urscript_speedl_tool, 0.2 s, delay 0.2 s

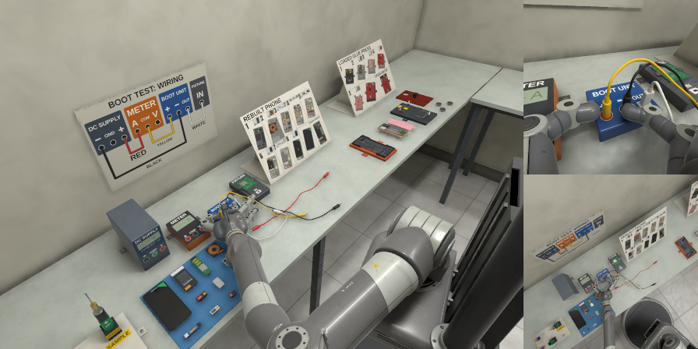R -196 853 833, -35 29 89, 93 0 37, 26, tips 0 -26 157, 30 124 158, 0 24 160, -30 121 160. Base. Camera 1721, -4 63 77, 100 6 0

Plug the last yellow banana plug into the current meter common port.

speedl(in_tool([0.044, 0.001, -0.111, 0.00, 0.00, 0.00]), a=5)
rq_move(211)
set_thumb([0.000, 0.000, 0.000])
set_index([0.000, 0.000, 0.000])
set_middle([0.000, 0.000, 0.000])
set_ring([0.000, 0.000, 0.000])
set_base([0.000, 0.000, 0.00])
